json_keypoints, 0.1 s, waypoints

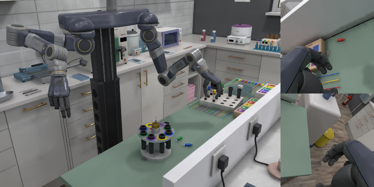R 379 -439 245, 0 0 -100, 92 -39 0, 45, tips 15 17 124, 24 77 125, 7 77 126, -10 40 66, -21 39 60. L 481 329 144, 1 0 -100, -88 -48 -1, 37, tips 15 -21 124, 24 -73 125, 7 -72 126, -10 -41 66, -21 -39 60. Base. Camera 1278 -729 677, -75 54 -38, 59 80 -2
{"right": {"points": [378.8, -439.9, 365.4, 348.9, -426.6, 245.4, 408.9, -452.2, 245.3], "thumb": [15.0, 16.8, 124.1], "index": [23.7, 76.7, 125.0], "middle": [6.8, 77.4, 125.7], "ring": [-9.7, 40.3, 66.3], "little": [-21.1, 38.7, 60.1]}, "left": {"points": [479.9, 329.6, 263.9, 455.9, 315.8, 143.8, 505.9, 343.1, 144.1], "thumb": [14.7, -20.8, 124.5], "index": [24.0, -73.0, 125.5], "middle": [6.6, -72.4, 125.6], "ring": [-9.7, -40.6, 66.4], "little": [-21.0, -38.7, 59.7]}, "base": [0.0, 0.0, 0.000]}

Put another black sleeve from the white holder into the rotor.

{"right": {"points": [379.0, -440.4, 365.4, 348.8, -427.3, 245.4, 409.2, -453.1, 245.4], "thumb": [15.2, 16.7, 124.1], "middle": [6.8, 77.3, 125.7], "ring": [-9.7, 40.4, 66.3], "little": [-20.8, 38.6, 60.1]}, "left": {"points": [461.7, 404.3, 260.4, 437.5, 390.2, 140.3, 486.4, 419.2, 140.5], "thumb": [14.8, -20.6, 124.5], "index": [23.9, -72.1, 125.4], "middle": [6.6, -71.6, 125.5], "ring": [-9.7, -40.5, 65.9], "little": [-20.8, -38.7, 59.7]}, "base": [-0.1, -0.1, 0.000]}
